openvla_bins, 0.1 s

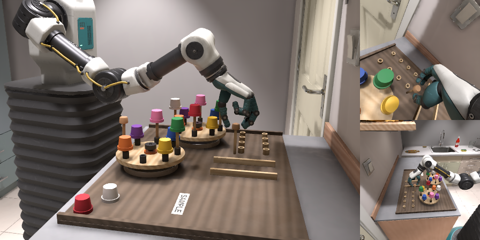R 147 7 941, 0 96 27, 100 1 -2, 30, tips 15 25 124, 24 69 125, 6 70 125, -10 40 66, -21 39 59. Base. Camera 350, 0 -96 -26

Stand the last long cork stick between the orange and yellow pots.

128 129 129 128 128 128 59 128 128 128 128 127 128 128 128 128 128 128 128 128 128 128 128 128 128
